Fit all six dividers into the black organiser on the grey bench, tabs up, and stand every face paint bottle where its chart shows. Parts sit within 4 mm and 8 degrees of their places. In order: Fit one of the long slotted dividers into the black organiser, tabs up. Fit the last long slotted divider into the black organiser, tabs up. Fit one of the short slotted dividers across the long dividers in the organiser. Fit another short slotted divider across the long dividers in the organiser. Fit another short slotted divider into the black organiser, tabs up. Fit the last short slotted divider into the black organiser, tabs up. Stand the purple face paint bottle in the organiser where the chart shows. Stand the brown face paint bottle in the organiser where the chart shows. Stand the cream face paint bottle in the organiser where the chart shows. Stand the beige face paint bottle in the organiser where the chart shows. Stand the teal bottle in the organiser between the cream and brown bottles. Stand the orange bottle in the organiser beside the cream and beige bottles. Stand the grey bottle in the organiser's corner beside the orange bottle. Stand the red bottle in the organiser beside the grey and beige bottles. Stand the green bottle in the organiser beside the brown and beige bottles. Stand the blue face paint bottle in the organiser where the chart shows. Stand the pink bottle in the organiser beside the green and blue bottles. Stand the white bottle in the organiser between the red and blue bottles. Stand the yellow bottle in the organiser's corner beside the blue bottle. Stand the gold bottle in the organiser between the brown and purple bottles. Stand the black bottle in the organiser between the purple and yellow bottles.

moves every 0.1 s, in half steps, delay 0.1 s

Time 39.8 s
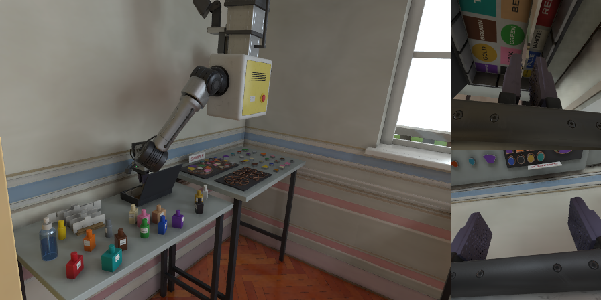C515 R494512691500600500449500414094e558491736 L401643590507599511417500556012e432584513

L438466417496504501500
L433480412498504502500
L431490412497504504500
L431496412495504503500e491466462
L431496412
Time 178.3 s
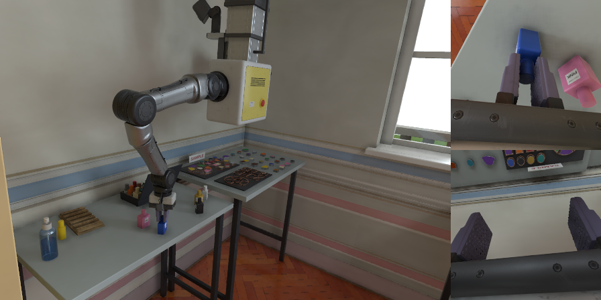C515 R494518691500600500449500414094e558497736 L445648504500600500400500507017e431531466

L486436512500506500500
L469418523500508502500
L457420537500510500500
L444426551500510500500
L433438555500510500500
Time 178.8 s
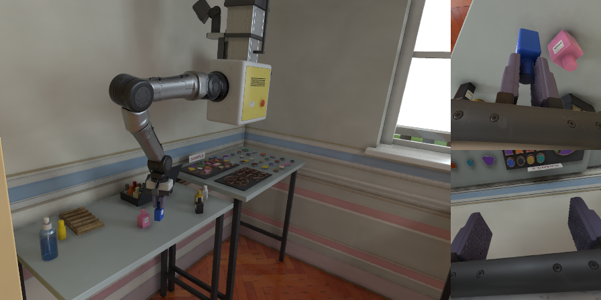C515 R494518691500600500449500414094e558497736 L440633509500600500401500513017e428518466

L424452557502510500500
L420462558502510500500
L417474562500510500500
L417484566500510500500
L420492571500510500500
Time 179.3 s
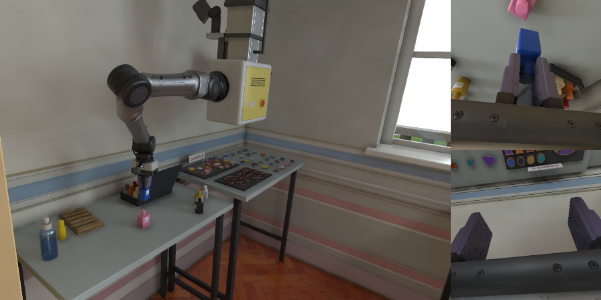C515 R494518691500600500449500414094e558497736 L420620524500600500402500522017e427516467

L427496578500510500500
L439500586500510500500e475590534
L452500595502510502500e471592546
L465496601502510502500
L481494604500510500500
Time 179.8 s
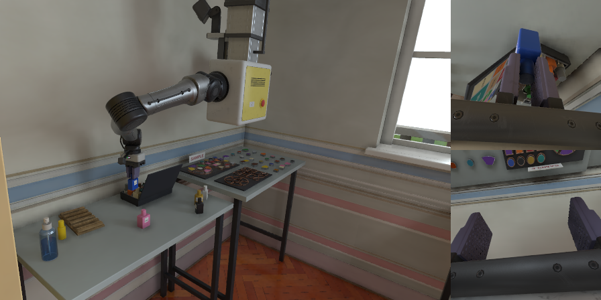C515 R494518691500600500449500414094e558497736 L402619545500600500405500531017e421538474

L491492606500510500500
L499492606500510500500
L505494605500510500500
L511500606500510500500
L515508606500510502500
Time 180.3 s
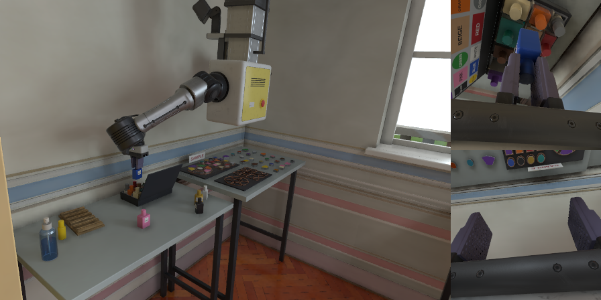C515 R494518691500600500449500414094e558497736 L400617573501600500408501540017e414560493

L517516605500510502500
L517534597502510500500
L515550582502510500500
L514564555500508500500
L509564530500506500500
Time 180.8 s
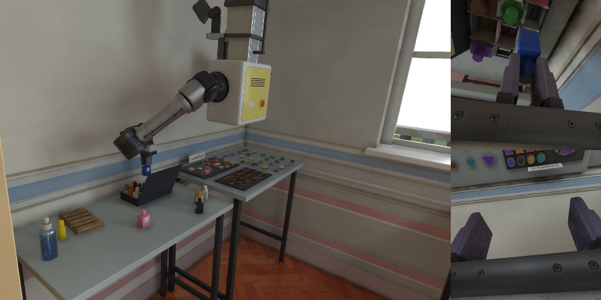C515 R494518691500600500449500414094e558497736 L404624599500600500412500548017e411575518

L502542509
L500516500
hold
hold
L500502498500502500500
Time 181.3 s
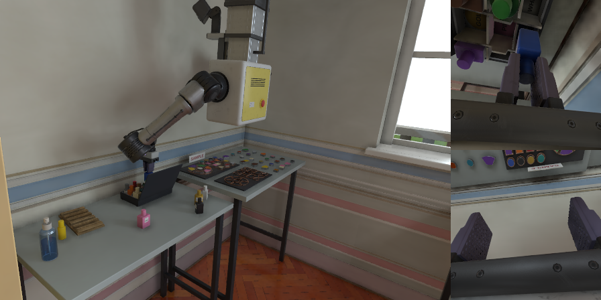C515 R494518691500600500449500414094e558497736 L405633603500600500414500550017e412579522

L500508498
L500522500
L502534500
L500542500
L500544500
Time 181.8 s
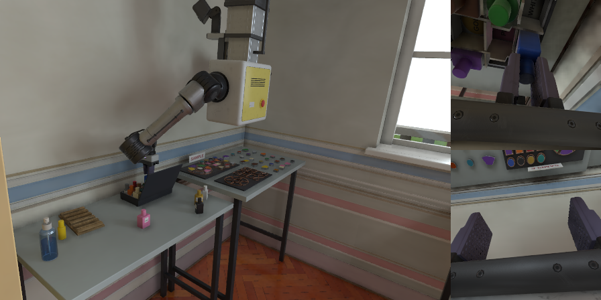C515 R494518691500600500449500414094e558497736 L405639603500600500414500551017e413580523

L500538500
L502526500
L500512500
hold
hold
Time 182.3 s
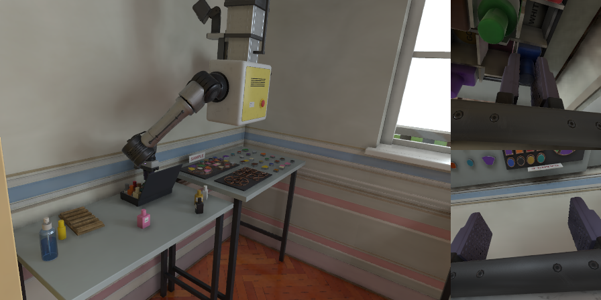C515 R494518691500600500449500414094e558497736 L405646603500600500414500551017e415582524

L500502500500500500511
hold
hold
L500500500
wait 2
L498470498500500500527
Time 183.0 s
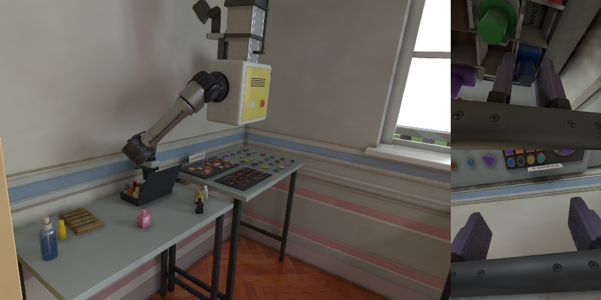C515 R494518691500600500449500414094e558497736 L405646603500600500414500551028e415582524

L498442489
L489432459
L483442426
L480456401
L480468390
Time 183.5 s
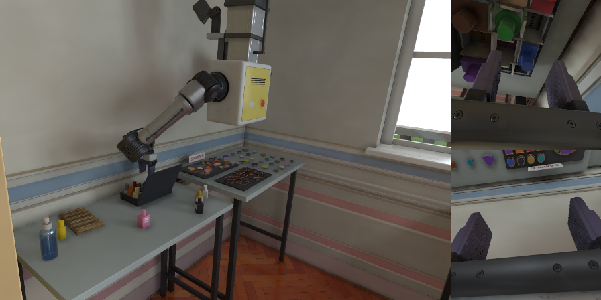C515 R494518691500600500449500414094e558497736 L403634595500600500414500551055e413576515

L482476389
L486482390
L490486388
L494490387
L503494387
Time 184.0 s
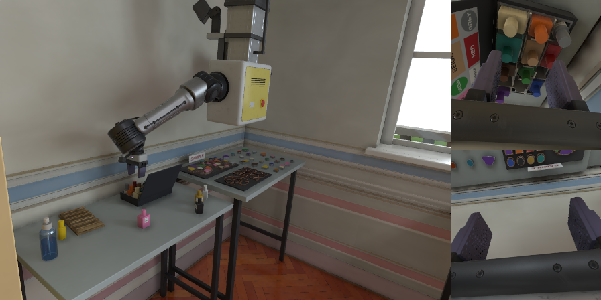C515 R494518691500600500449500414094e558497736 L399627566500600500414500551055e416558489

L512496388
L528502391
L540510393
L553516402
L563522410
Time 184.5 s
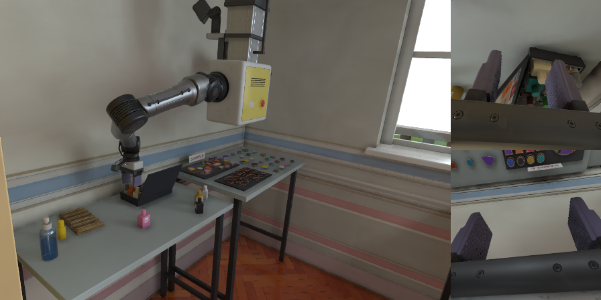C515 R494518691500600500449500414094e558497736 L404627537500600500414500551055e423536472

L571528415
L571536422
L558546440
L542550459
L524534480
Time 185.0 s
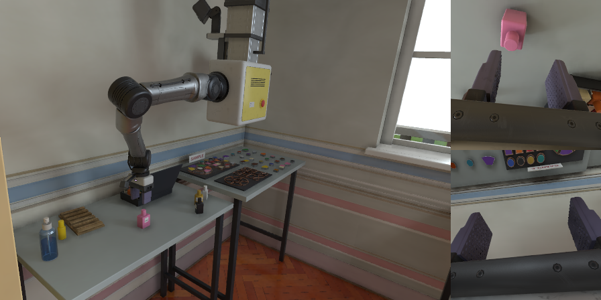C515 R494518691500600500449500414094e558497736 L421635516500600500414500551055e427524467

hold
hold
hold
L498522502500500500460
L498542502500502500460
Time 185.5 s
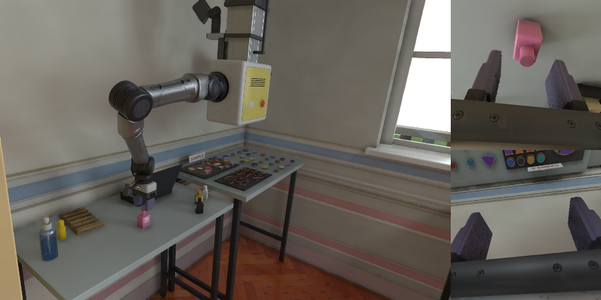C515 R494518691500600500449500414094e558497736 L424640513500600500414500551055e428526467

L500542502500502500460
L500528500500502500460
L498514500500500500460
hold
hold
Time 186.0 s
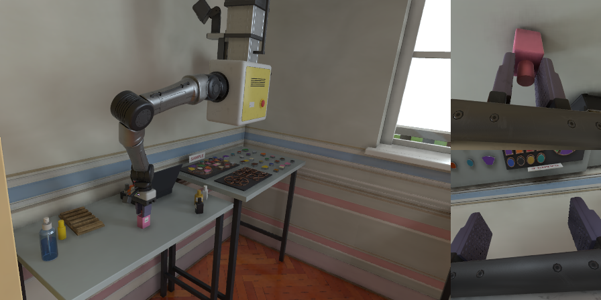C515 R494518691500600500449500414094e558497736 L423648513500600500415500552023e428534468

hold
hold
hold
L488468512
L475438524
L461420537
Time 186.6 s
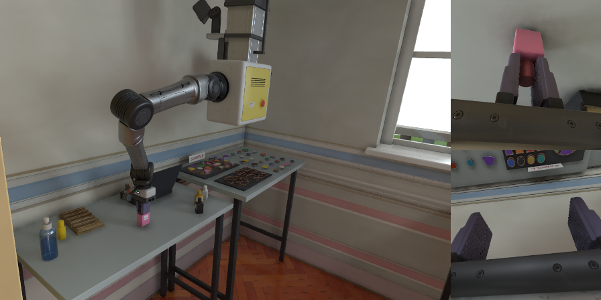C515 R495518691500600500449500414094e558497736 L422644515500600500415500552017e428533468

L454418551500502500500
L450422562
L447430567
L447442578
L449456588
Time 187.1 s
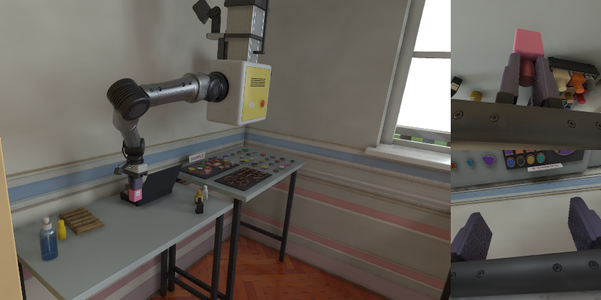C515 R494518691500600500449500414094e558497736 L409624530500600500415500553017e425526468

L458470598500502500500
L467482604e469584549
L480492608e464586563
L491496612e467588571
L508500611
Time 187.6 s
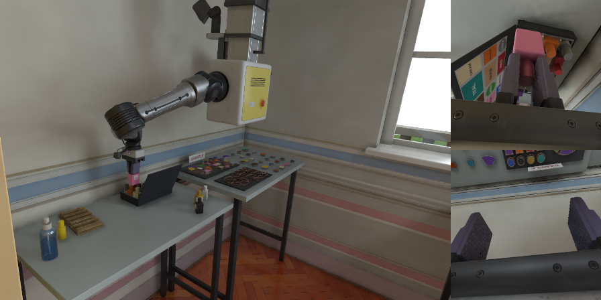C515 R494518691500600500449500414094e558497736 L400618556500600500415500553017e418544479

L520504610
L529508607502502500500
L533514606
L538526601
L540538593
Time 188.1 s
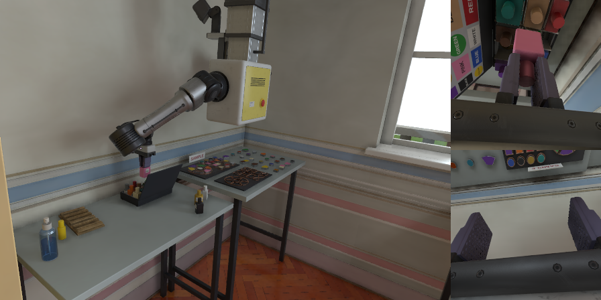C515 R494518691500600500449500414094e558497736 L406620585500600500416500554017e412566501

L530552569
L519556542
L509538516500502500500
L504514503
hold
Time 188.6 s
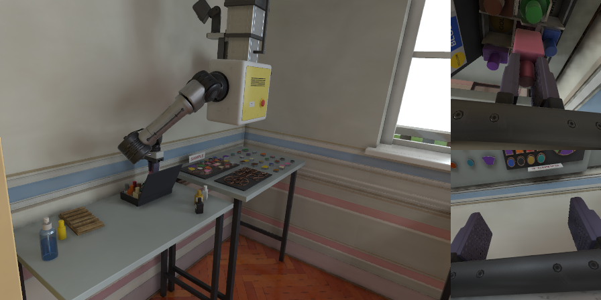C515 R495518691500600500449500414094e558497736 L412631598500600500416500555017e414578517

L498500500
L500502500
L500516500
L500534498
L500554500
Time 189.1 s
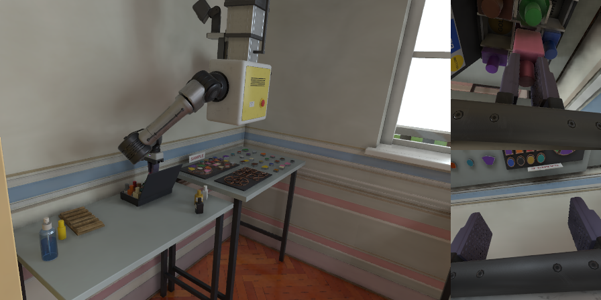C515 R494518691500600500449500414094e558497736 L412634598500600500416500555017e415578517

L500562500
L500552500
L500534498
L500516500
L500506500
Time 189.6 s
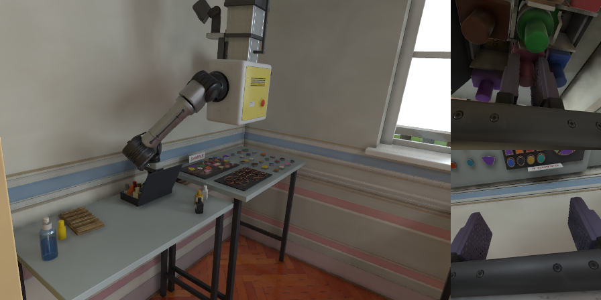C515 R494518691500600500449500414094e558497736 L412646598500600500416500555017e418582518

hold
hold
L500500500500500500510
hold
hold
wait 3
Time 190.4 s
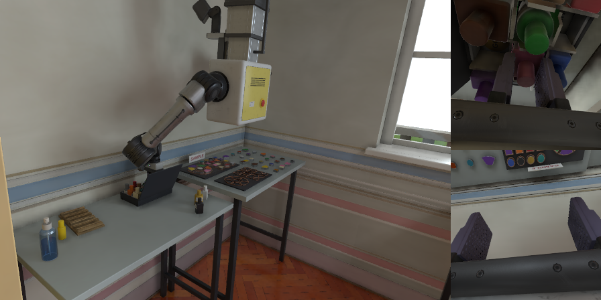C515 R494518691500600500449500414094e558497736 L412646598500600500416500555027e418582518

L500486500
L500462500
L498458500
L500476500
hold
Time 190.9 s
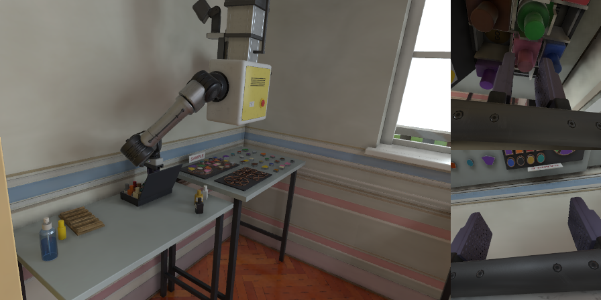C515 R494518691500600500449500414094e558497736 L412640598500600500416500555027e417580517

hold
hold
L516476511500494500528
L539454521500488500500
L565450532500486500500
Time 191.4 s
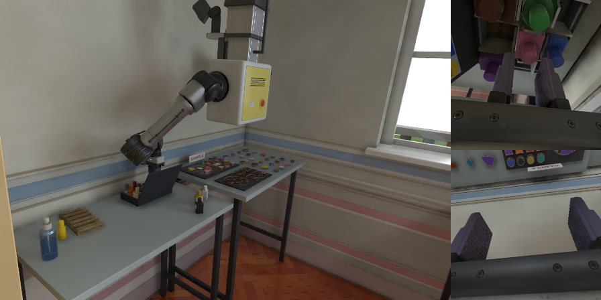C515 R494518691500600500449500414094e558497736 L415636599500600500415500552027e416580518

L583458536500484500500
L597468534500482500500
L603478527500482500500
L605488513500482500500
L606496501498482500500
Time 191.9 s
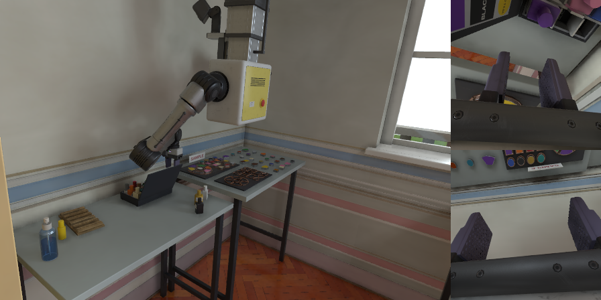C515 R494518691500600500449500414094e558497736 L438627607500600501408499539042e422588526

L606504487498482500500
L604510476500484498500
L599514461500484498500
L594520452500482500500
L589526445500482500500
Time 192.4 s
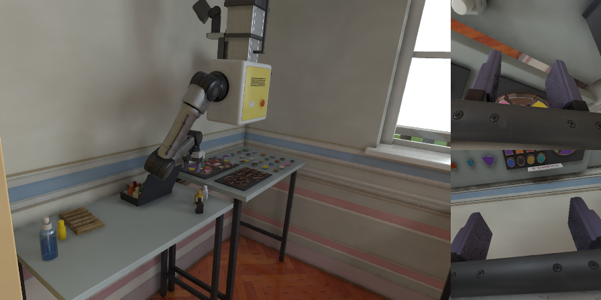C515 R494518691500600500449500414094e558497736 L465629601500600500403500523055e437597526

L584532444500482500500
L564542453500484500500
L545548468500488500500
L521534484
hold
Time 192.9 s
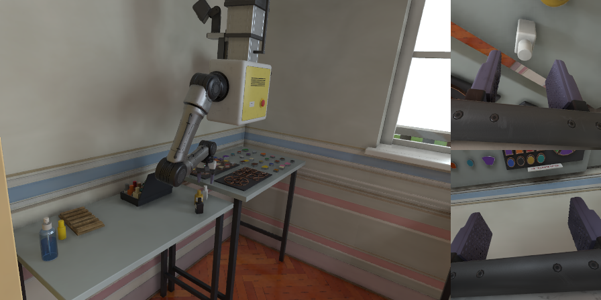C515 R494518691500600500449500414094e558497736 L482639590500600500400500510055e451600515

hold
hold
L496522501500498500460
L494542501500498500460
L496540499500500500460
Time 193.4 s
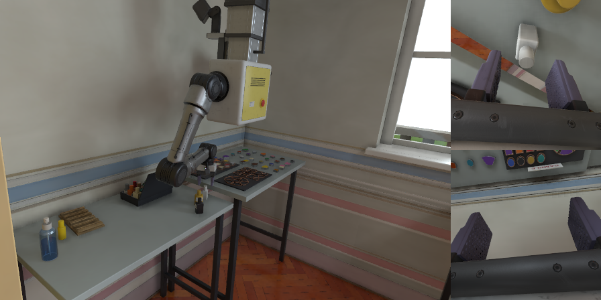C515 R494518691500600500449500414094e558497736 L482643590500600500400500509055e452600514

L500526500500500500500e496500501
L500514500
L500504502500500500460
L500500500500500500460
hold
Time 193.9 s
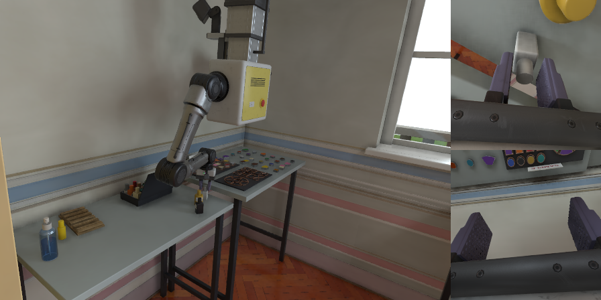C515 R494518691500600500449500414094e558497736 L482648590500600500400500509027e451599514

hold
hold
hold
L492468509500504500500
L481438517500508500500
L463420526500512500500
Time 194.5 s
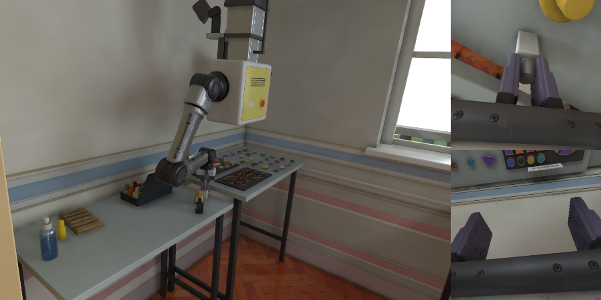C515 R495518691500600500449500414094e558497736 L481646590500600500400500510017e451599515

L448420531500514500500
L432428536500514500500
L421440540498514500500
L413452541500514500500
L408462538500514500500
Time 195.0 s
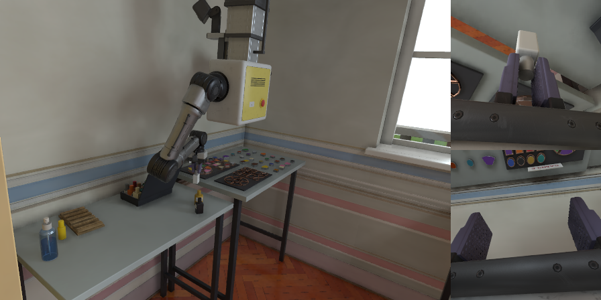C515 R494518691500600500449500414094e558497736 L466626599500600500402500522018e439598524

L402474533500514500500
L399480528500514500500e422454516
L396486522500514500500e415442507
L392490513500514502500e429444497
L394496503500514500500
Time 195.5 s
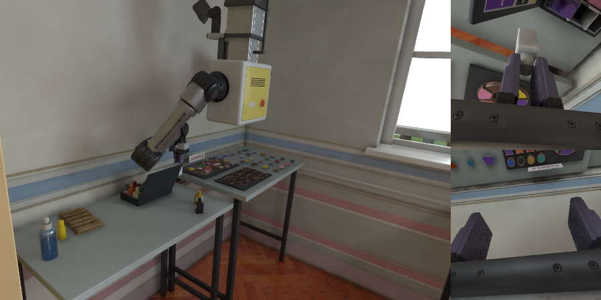C515 R494518691500600500449500414094e558497736 L441619607500600500406500534016e420588529

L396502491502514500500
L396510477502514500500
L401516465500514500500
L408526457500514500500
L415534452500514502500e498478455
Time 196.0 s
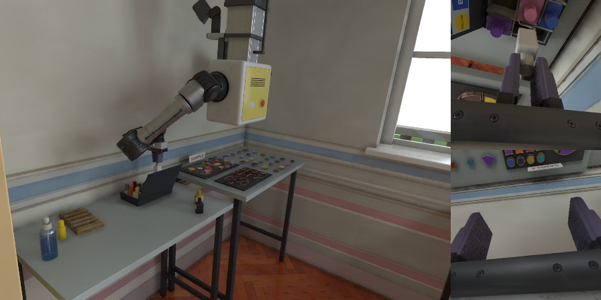C515 R494518691500600500449500414094e558497736 L413621603501600500411500546016e410576522

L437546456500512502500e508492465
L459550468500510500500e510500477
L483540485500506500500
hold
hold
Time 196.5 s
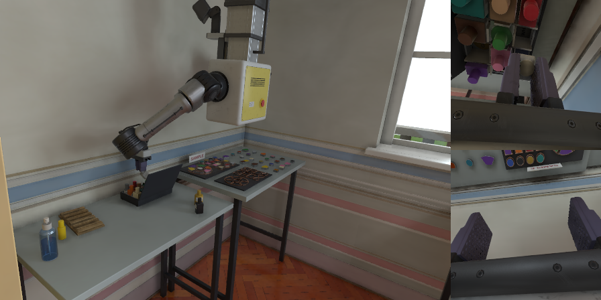C515 R494518691500600500449500414094e558497736 L397630593500600499416500555017e411573513

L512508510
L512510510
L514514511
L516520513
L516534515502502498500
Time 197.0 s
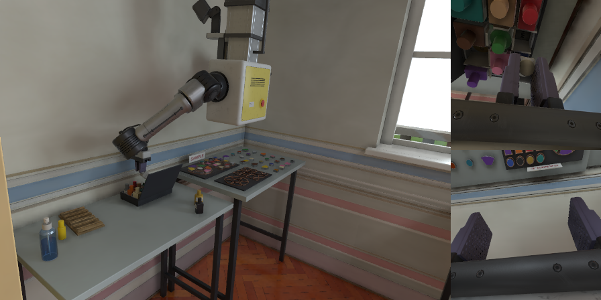C515 R494518691500600500449500414094e558497736 L397631592499600499416500555017e411573513

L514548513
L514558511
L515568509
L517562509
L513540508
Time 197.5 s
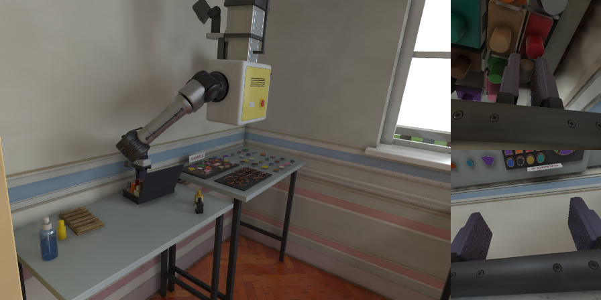C515 R494518691500600500449500414094e558497736 L398641593500600500417500555016e413576515

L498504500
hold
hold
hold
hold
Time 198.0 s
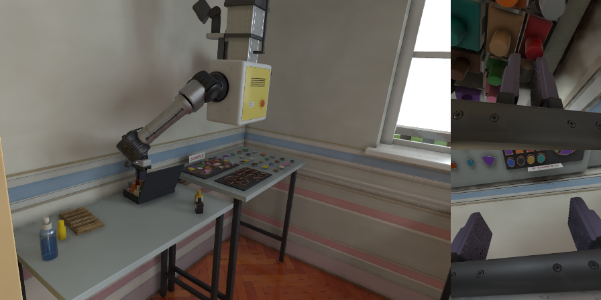C515 R494518691500600500449500414094e558497736 L397641593500600500417500556016e413576515

L502492500
L502480498
L498460500
L498450500
L498464500
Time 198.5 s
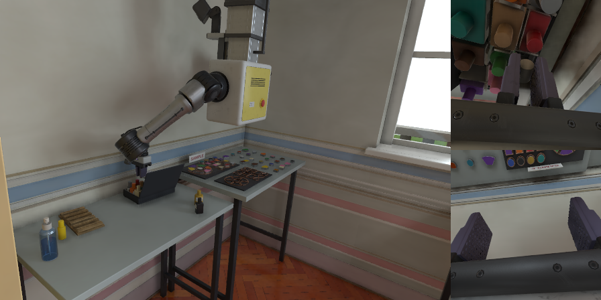C515 R494518691500600500449500414094e558497736 L397636593500600500417500556016e412575514

L500486500
hold
hold
L494476479491504506500
L489454451481508513500
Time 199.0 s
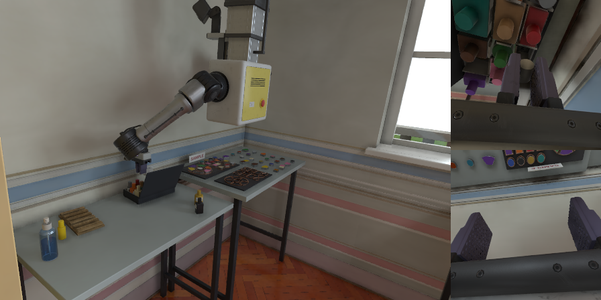C515 R494518691500600500449500414094e558497736 L397632593500600499417500556016e411573514

L482450421474512518500
L479460403472514521500
L479466394471514523500
L479470392471514523500
L480474390471514525500
